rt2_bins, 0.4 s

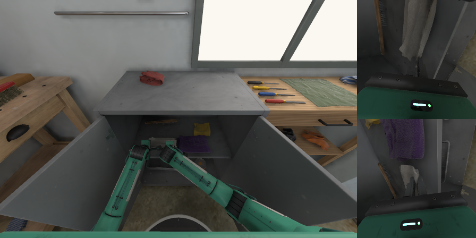R 600 50 523, 66 -1 -75, -75 -1 -66, 9. L 605 195 527, 67 -1 -74, -74 0 -67, 7. Base. Head 0 42. Camera 137 1 1209, 74 0 -67, 0 -100 0

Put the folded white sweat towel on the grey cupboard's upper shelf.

0 127 128 124 129 131 128 239 127 128 122 128 129 129 242 128 128 128 128 128
